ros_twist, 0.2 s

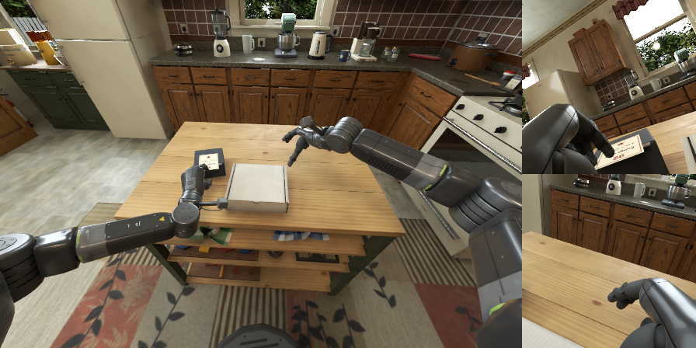R 633 -182 163, 20 48 -86, 98 -10 17, 96, tips 15 -12 123, 24 106 124, 7 106 126, -10 40 66, -22 39 60. L 621 114 86, 76 -19 -63, -65 -16 -74, 14, tips 15 -26 124, 15 -67 125, 6 -44 74, -10 -40 66, -22 -39 60. Base. Camera 115 -12 553, 72 -10 -69, -13 -99 1

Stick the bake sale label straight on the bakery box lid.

right_twist: {linear: {x: 0.000, y: 0.000, z: 0.000}, angular: {x: 0.00, y: 0.00, z: 0.00}}
right_gripper: {position: 0.096}
right_thumb: {thumb_x: 0.000, thumb_y: 0.000, thumb_z: 0.000}
right_index: {index_x: 0.000, index_y: 0.000, index_z: 0.000}
right_middle: {middle_x: 0.000, middle_y: 0.000, middle_z: 0.000}
right_ring: {ring_x: 0.000, ring_y: 0.000, ring_z: 0.000}
right_little: {little_x: 0.000, little_y: 0.000, little_z: 0.000}
left_twist: {linear: {x: 0.066, y: 0.008, z: -0.006}, angular: {x: 0.00, y: -0.02, z: 0.02}}
left_gripper: {position: 0.008}
left_thumb: {thumb_x: 0.002, thumb_y: -0.019, thumb_z: -0.003}
left_index: {index_x: 0.005, index_y: 0.011, index_z: -0.004}
left_middle: {middle_x: 0.000, middle_y: 0.000, middle_z: 0.000}
left_ring: {ring_x: 0.002, ring_y: 0.001, ring_z: -0.006}
left_little: {little_x: 0.000, little_y: 0.000, little_z: 0.000}
cmd_vel: {linear: {x: 0.000, y: 0.000}, angular: {z: 0.00}}
